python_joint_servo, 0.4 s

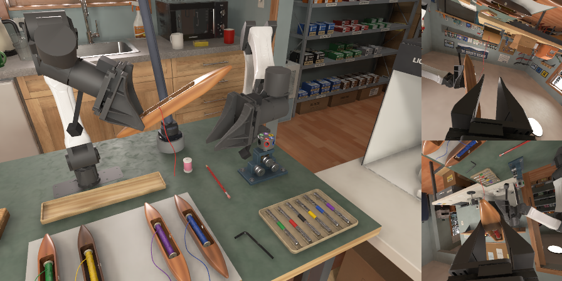R joints 1 -20 98 63 39 -45, 317 -182 284, 38 78 -49, -90 43 -1, 34. L joints 28 7 119 -36 32 5, 383 -42 224, 6 -100 0, 99 6 -9, 30. Camera 840 -315 546, -75 43 -51, 50 86 -1
right.servo_j([0.018, -0.356, 1.713, 1.108, 0.679, -0.780])
right.gripper.move(0.034)
left.servo_j([0.497, 0.127, 2.083, -0.632, 0.559, 0.085])
left.gripper.move(0.030)

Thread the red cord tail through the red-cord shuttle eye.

right.servo_j([0.018, -0.308, 1.647, 1.169, 0.591, -0.899])
right.gripper.move(0.029)
left.servo_j([0.537, 0.216, 2.045, -0.693, 0.568, 0.027])
